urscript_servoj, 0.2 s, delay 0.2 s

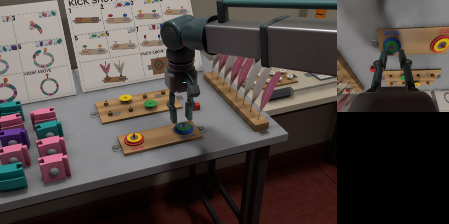R joints -26 80 151 121 0 -80 25, 701 311 50, 0 0 -100, 0 100 0, 30. Torso joints 691. Base. Camera -84 603 585, 81 -26 -53, -33 -94 -3
servoj([-0.4456, 1.4009, 0.151, 0.121, -0.0007, -1.3994, 0.4433])
rq_move(175)
set_torso([0.691])
set_base([0.000, 0.000, 0.0000])

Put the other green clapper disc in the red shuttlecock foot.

servoj([-0.4314, 1.4317, 0.198, 0.168, -0.0007, -1.4305, 0.4291])
rq_move(130)
